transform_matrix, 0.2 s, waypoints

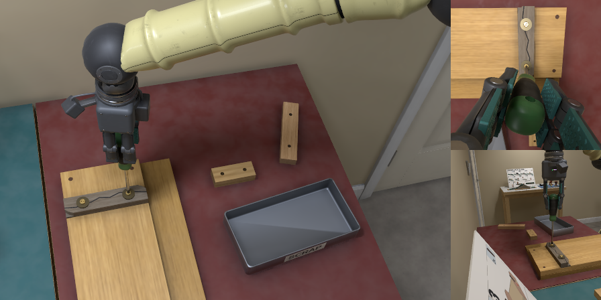R 808 16 229, 1 0 -100, 75 -66 1, 31. Base. Camera 274 316 1099, 39 -41 -82, -64 -77 8
matrix: 0.665 0.747 0.009 0.808 0.747 -0.665 -0.002 0.016 0.004 0.008 -1.000 0.229; gripper: 0.031
base: 0.000 0.000 0.000

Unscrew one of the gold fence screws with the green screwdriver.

matrix: 0.245 0.970 0.008 0.808 0.970 -0.245 0.002 0.015 0.004 0.008 -1.000 0.225; gripper: 0.000
